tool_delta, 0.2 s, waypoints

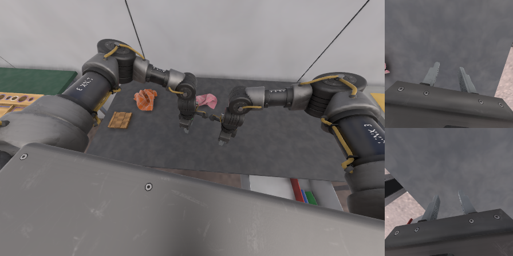R 160 626 292, -1 100 -1, 37 1 93, 45. L -22 627 366, 0 100 0, -37 0 -93, 45. Base. Head 12 60. Camera 1522, 0 87 50, 100 0 0

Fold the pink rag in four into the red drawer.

R502509500498500493497 L493493500502499504497 B500500500
